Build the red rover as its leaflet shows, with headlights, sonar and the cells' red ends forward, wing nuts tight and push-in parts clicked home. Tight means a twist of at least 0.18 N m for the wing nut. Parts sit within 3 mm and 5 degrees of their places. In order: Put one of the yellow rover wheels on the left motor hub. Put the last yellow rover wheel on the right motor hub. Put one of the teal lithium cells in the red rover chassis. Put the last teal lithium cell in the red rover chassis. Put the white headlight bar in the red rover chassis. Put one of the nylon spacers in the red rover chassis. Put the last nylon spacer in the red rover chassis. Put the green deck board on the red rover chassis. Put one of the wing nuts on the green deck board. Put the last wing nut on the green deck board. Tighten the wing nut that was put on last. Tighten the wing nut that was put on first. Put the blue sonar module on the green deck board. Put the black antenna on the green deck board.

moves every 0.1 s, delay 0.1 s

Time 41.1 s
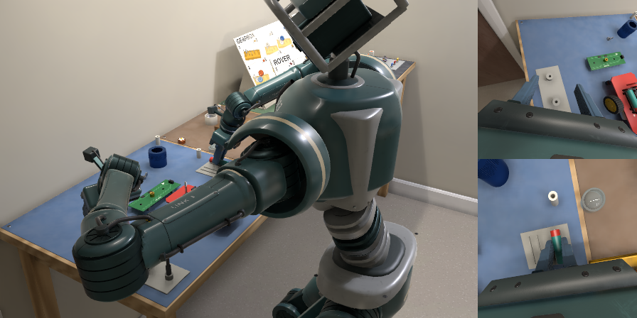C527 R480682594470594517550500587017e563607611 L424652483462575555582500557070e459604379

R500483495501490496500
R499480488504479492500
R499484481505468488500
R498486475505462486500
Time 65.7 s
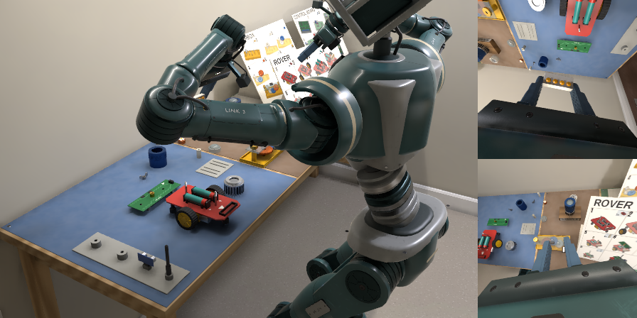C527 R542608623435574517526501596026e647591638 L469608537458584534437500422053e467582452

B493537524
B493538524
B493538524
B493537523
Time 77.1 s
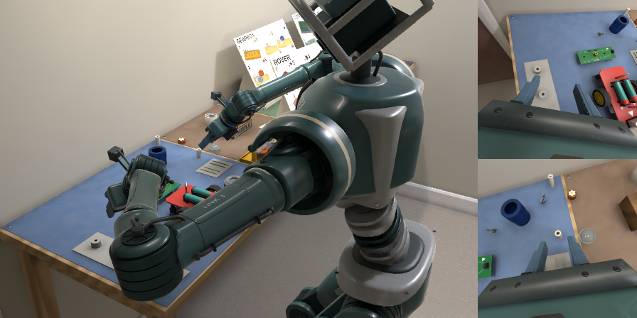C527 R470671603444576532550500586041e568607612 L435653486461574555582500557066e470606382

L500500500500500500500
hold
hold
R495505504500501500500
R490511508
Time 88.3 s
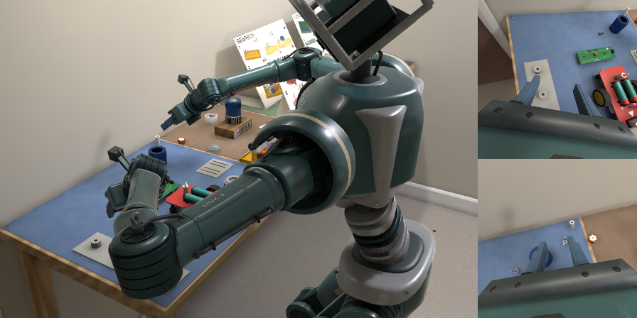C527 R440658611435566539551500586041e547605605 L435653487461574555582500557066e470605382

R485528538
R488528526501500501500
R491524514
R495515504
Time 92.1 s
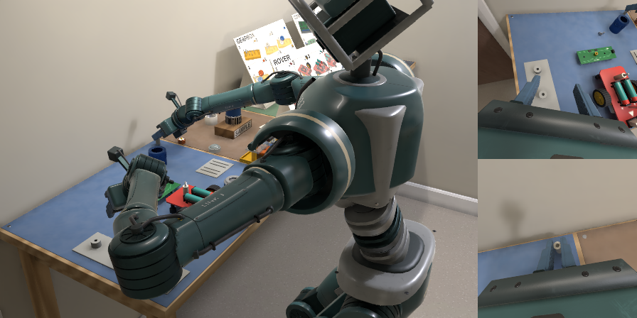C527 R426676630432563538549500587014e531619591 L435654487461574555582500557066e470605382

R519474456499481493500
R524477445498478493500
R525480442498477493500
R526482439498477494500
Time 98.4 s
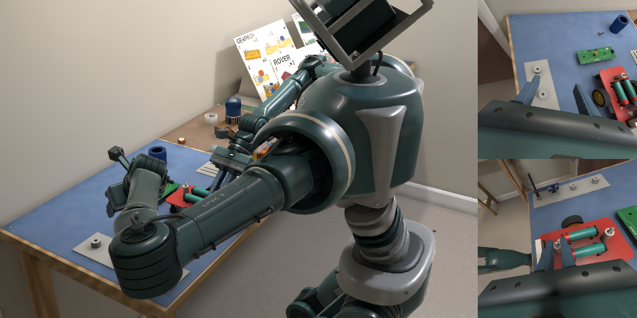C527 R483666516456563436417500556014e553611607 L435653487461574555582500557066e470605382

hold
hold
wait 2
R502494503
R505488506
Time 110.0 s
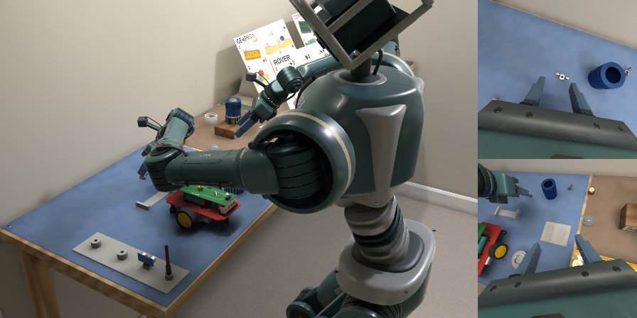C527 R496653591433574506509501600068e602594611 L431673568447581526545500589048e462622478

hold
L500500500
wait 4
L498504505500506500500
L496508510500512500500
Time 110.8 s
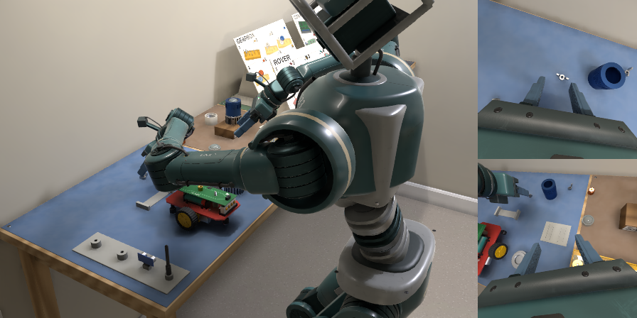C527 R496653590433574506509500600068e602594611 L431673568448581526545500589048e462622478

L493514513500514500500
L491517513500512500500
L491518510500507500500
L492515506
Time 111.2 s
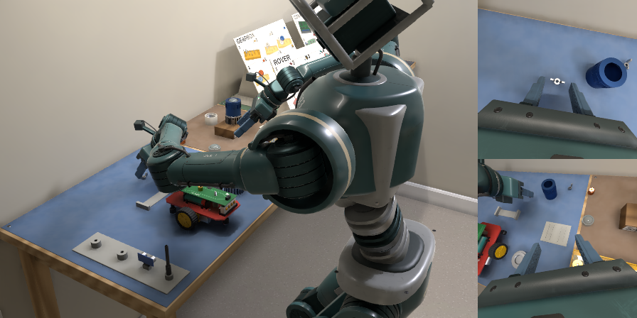C527 R496653590433574506509500600068e602594611 L428678572453581534559500580048e464624479

L495509503
hold
hold
hold
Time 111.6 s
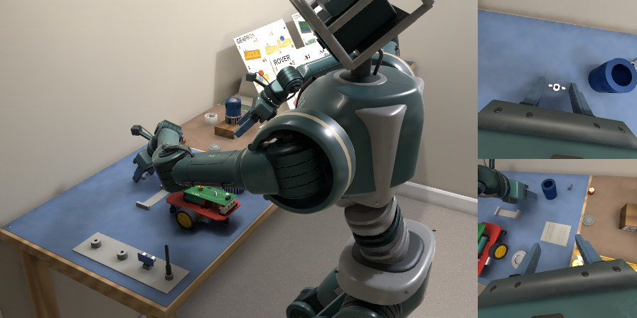C527 R496653590433574506509500600068e602594611 L426682574454581536561500579048e466625481

hold
hold
hold
L499501500500500500471
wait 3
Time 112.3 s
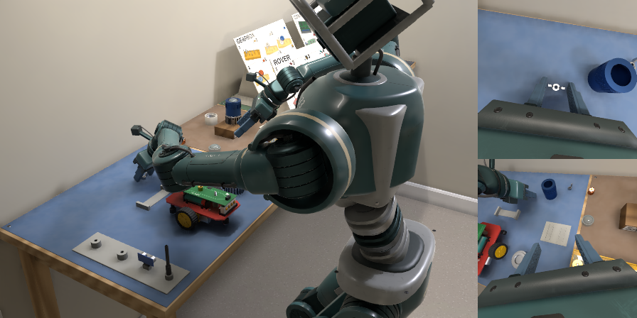C527 R496653590433574506509500600068e602594611 L426682574454581536561500579035e466625481

hold
hold
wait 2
L503488495500501500500
L508476490500503500500
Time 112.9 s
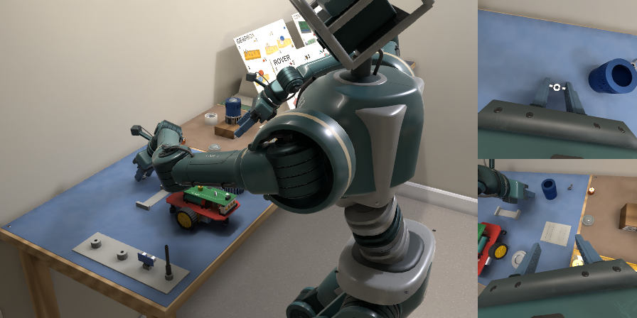C527 R496653590433574506509500600068e602594611 L425682574454581536561500579029e466625481

L518467479500506500500
L528467468500508499500
L533467459500509499500
L536470456500510499500
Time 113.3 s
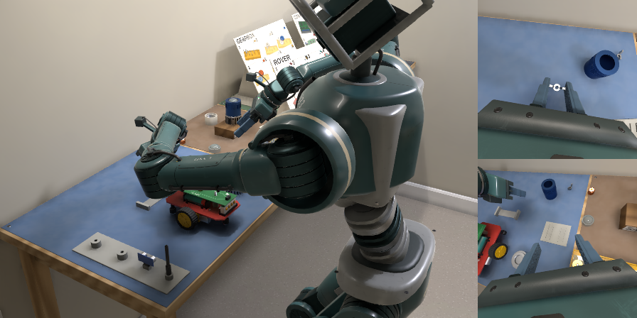C527 R496653591433574506509501600068e602594611 L432671566456581539567500574029e457622468

L538472454499510500500
L540475452499509500500e486488457
L539478452500509500500
L537484455500509500500
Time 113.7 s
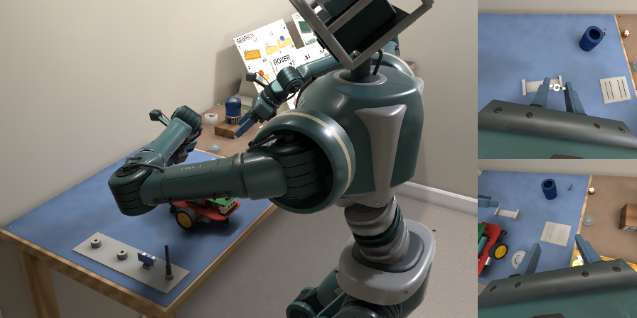C527 R496653590433574506509501600068e602594611 L448659547462581545576500565029e450619449

L530493464500508499500
L523502473500506499500
L513505485
hold
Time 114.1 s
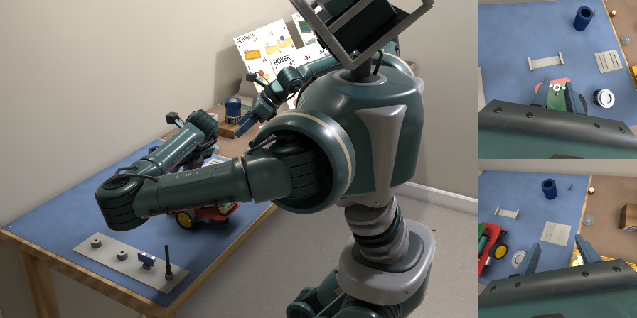C527 R496653590433574506509500600068e602594611 L461655531467580549583500556029e449618435

L501500500499501500500
hold
L500500500500500500500
hold
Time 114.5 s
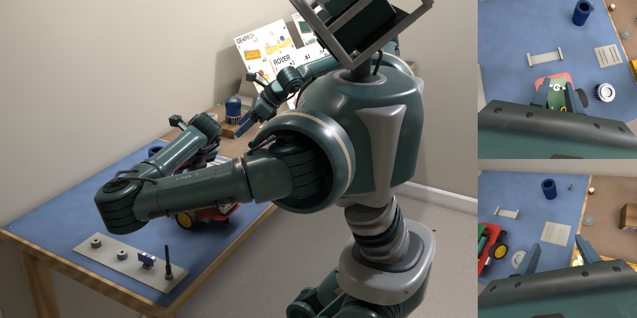C527 R496653590433574506509500600068e602594611 L462656530468581549583500555029e449618434

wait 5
L501502501
L502504501
L502505502
L501505501
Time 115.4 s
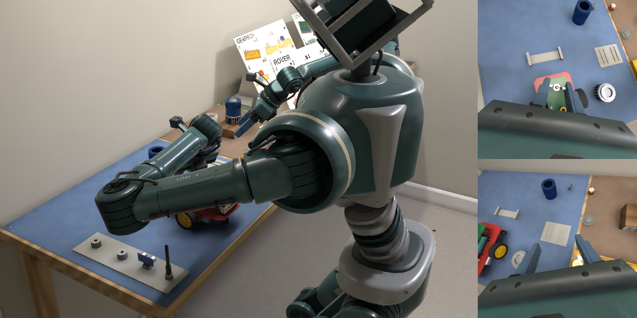C527 R496653590433574506509500600068e602594611 L463657530467581549583500555029e449618435

L501505501
L501505500
L500505500
L500505500
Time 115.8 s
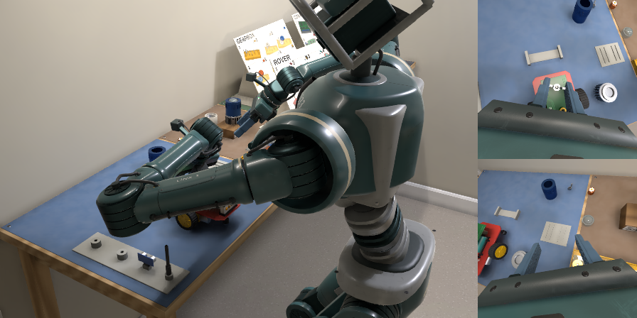C527 R496653590433574506509500600068e602594611 L463659531468581549583500555029e450620435

L500505500
L500505500
hold
hold
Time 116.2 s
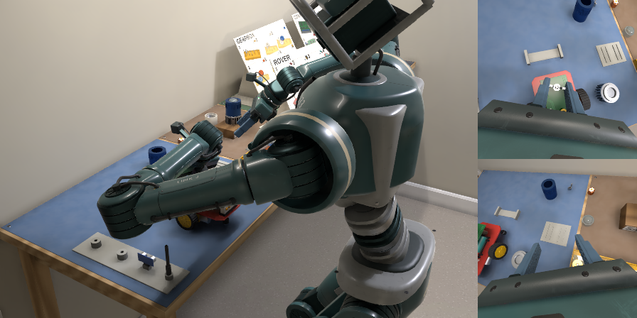C527 R496653590433574506509500600068e602594611 L463661531467581549583500555029e450621435

hold
hold
L501499500500500500515
L501499500500500500513
hold
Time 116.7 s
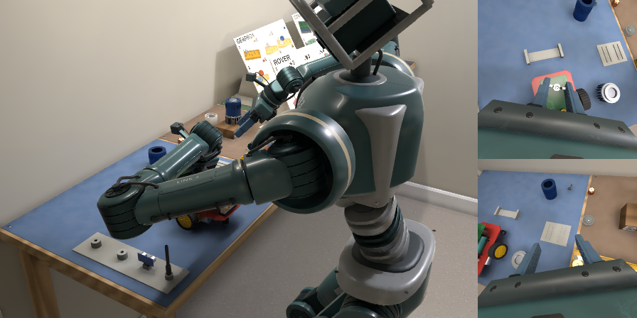C527 R496653590433574506509500600068e602594611 L463661531468581549583500555032e450621435

hold
hold
hold
R486498507499502498466 L502488493
R472496515498505497500 L501476485501500500500
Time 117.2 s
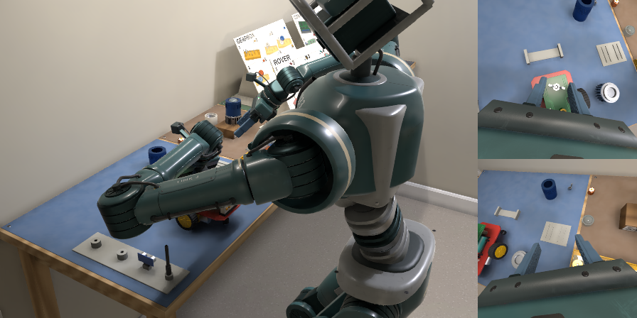C527 R496653591433574506509501600068e602594611 L463661531468581549583500555042e450621435

R458498521497509495500 L489475472502500501500e497482466
R451502523497511494500e440482504 L477484460502500502500
R447505524497512493500e433484499 L468491453503499502500
R446507524497513493500e434489494 L465496453503499501500
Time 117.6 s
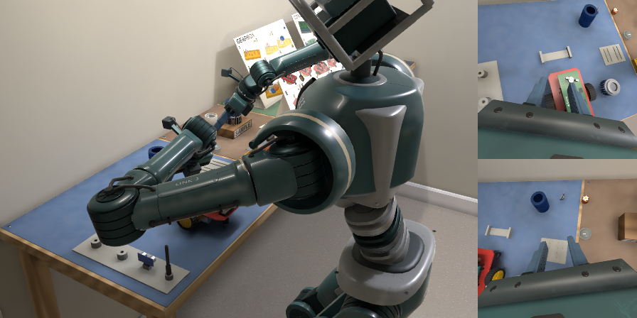C527 R478653599440580511522503598035e583588613 L458652518466579551583500555042e450615422

R447510524497514493500 L464500453503500502500
R447512523497514493500 L465501455502500502500
R448515522498515493500 L467502458502499502500
R449518522498515494500 L469502463502499501500
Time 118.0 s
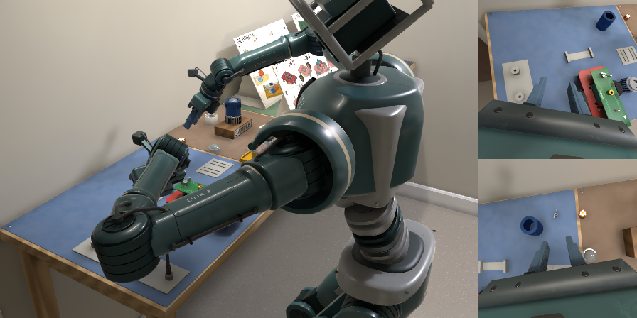C527 R455657608452586517541504591034e556587608 L444652498464576554583500556042e460610395

R456522519499514494500 L476502471502500501500
R464524515499513495500 L482502478
R477526508500510496500 L490501487501500501500
R491525503501507498500
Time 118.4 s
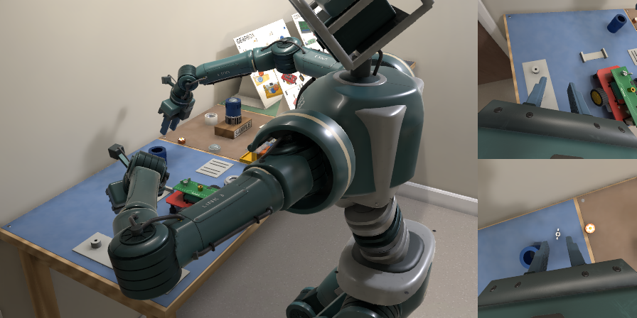C527 R438666614464590524558502582034e532596595 L435653487463574555583500556042e470606383

R499517501
R501507501
R500501501500500500500
hold
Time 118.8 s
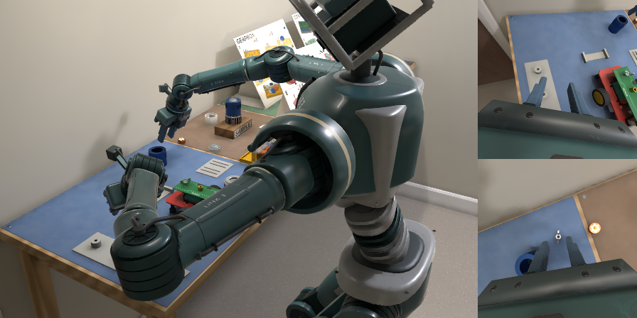C527 R437672614466590526561500579034e527601590 L435653486462574556583500556042e471605382

hold
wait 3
R498508502500499500500
R495515505500498500500
R493519505500498499500
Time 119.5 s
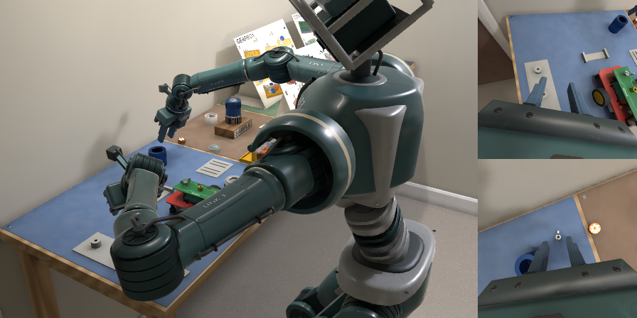C527 R436673615466590526561500579034e526602590 L435653486462574556583500556042e471605382

R493518506 L499500500
R494516505
R495513504
R497507502
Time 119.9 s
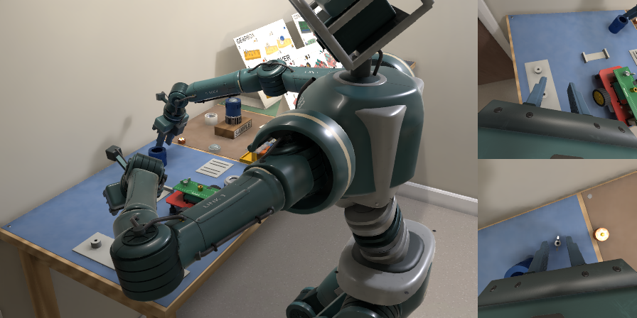C527 R434681617466591525559500580034e521610583 L435653486462574556583500556042e471605382

hold
hold
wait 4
R500500500500500500466
hold
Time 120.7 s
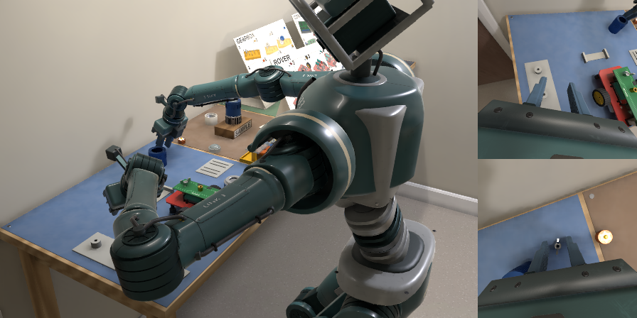C527 R433682617466591525559500580034e520612581 L435653486462574556583500556042e471605382

hold
hold
hold
hold
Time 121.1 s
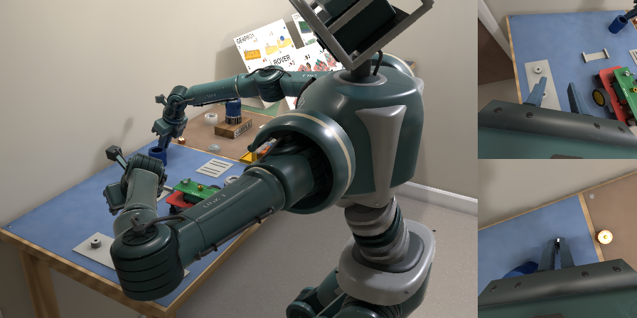C527 R433682617466591525559500580006e520612581 L435653486462574556583500556042e471605382

hold
hold
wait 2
R500502500500500500534
hold
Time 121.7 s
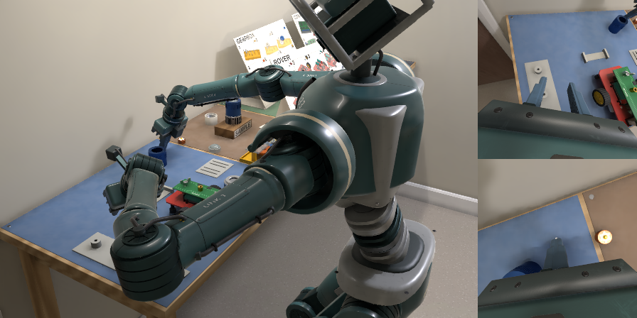C527 R433682617466591525559500580000e520612581 L435653486462574556583500556042e471605382

hold
hold
hold
hold
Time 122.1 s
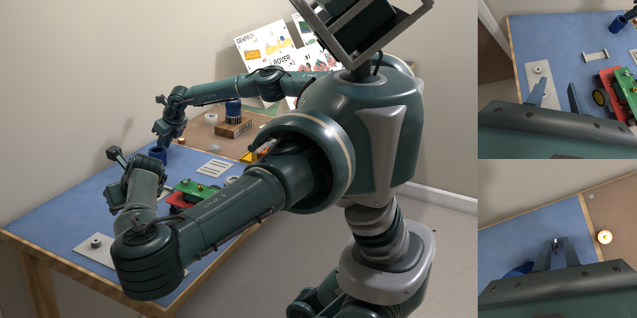C527 R433683617466591525559500580028e520612581 L435653486462574556583500556042e471605382

hold
hold
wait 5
R499501500
R498502500
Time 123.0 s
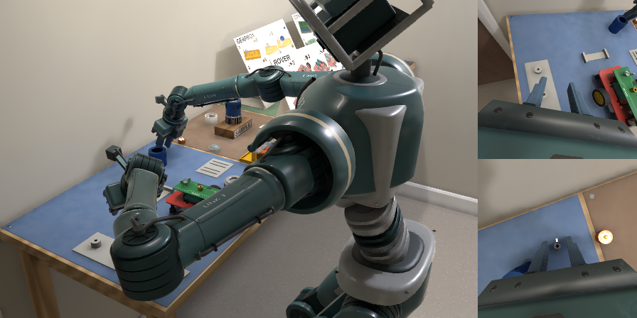C527 R433683617466591525559500580034e520612581 L435653486462574556583500556042e471605382

R499503499
hold
hold
hold
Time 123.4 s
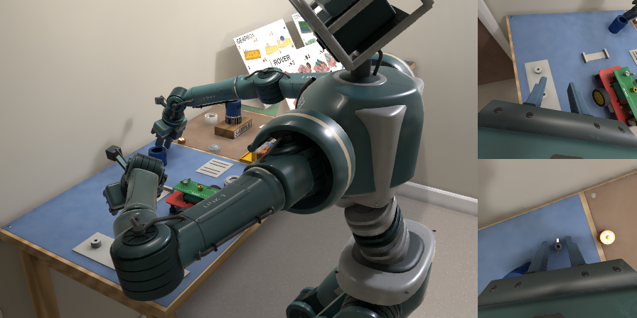C527 R432683617466591525559500580034e519613579 L435653486462574556583500556042e471605382

R500500500500500500466
hold
hold
hold
hold
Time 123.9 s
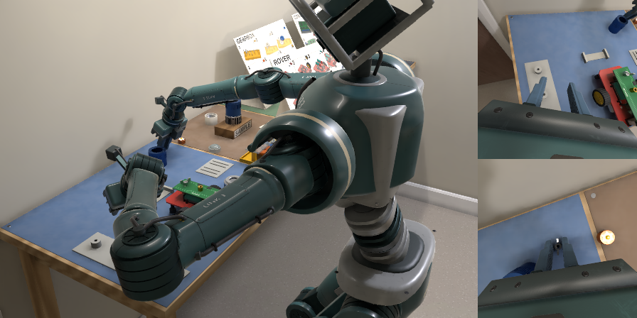C527 R432683617466591525559500580014e519613579 L435653486462574556583500556042e471605382

hold
hold
hold
R500487498500499500500 L504501502503493490538
R502473495500498500500 L508502505506485480500
